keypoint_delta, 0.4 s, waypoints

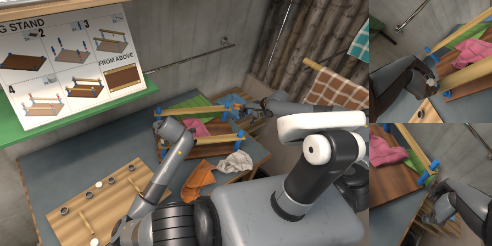R 379 853 891, 0 100 0, -63 -1 78, 46, tips 17 16 123, 26 78 124, 6 78 124, -15 78 121. L -33 784 672, -2 100 7, 35 7 -94, 19, tips 16 -28 123, 25 -63 125, 6 -65 125, -14 -58 121. Base. Camera 1730, 5 71 70, 100 -7 0

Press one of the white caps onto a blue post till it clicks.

R500500500497500504502500497t500500500i500501500m500500500r500500500 L500501500502501493497500507t500504500i500496500m500496500r500495500 B500500500
